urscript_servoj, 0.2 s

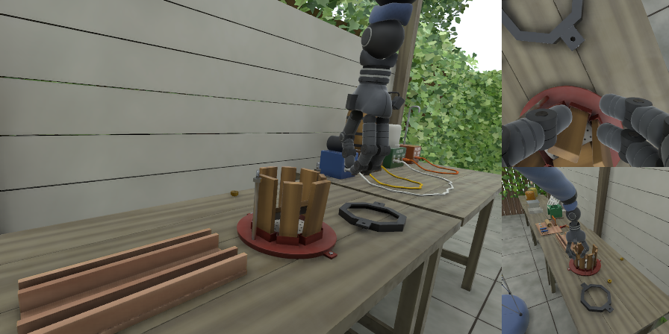R joints 24 130 -44 133 -54 11 -3, 344 -692 195, 5 -10 -99, -47 88 -11, 24, tips 0 -24 177, 15 23 178, -15 22 178. Torso joints 642. Base. Camera 409 -43 297, 27 -94 -20, -96 -29 6
servoj([0.4127, 2.2754, -0.7756, 2.3157, -0.9505, 0.1851, -0.0593])
rq_move(214)
set_thumb([0.000, -0.024, 0.177])
set_index([0.015, 0.023, 0.178])
set_middle([-0.015, 0.022, 0.178])
set_torso([0.642])
set_base([0.000, 0.000, 0.0000])

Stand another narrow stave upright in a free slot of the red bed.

servoj([0.3248, 2.2232, -0.6088, 2.3174, -1.0151, 0.2073, 0.1230])
set_thumb([0.000, -0.025, 0.177])
set_middle([-0.015, 0.023, 0.178])
set_base([0.000, 0.000, 0.0004])
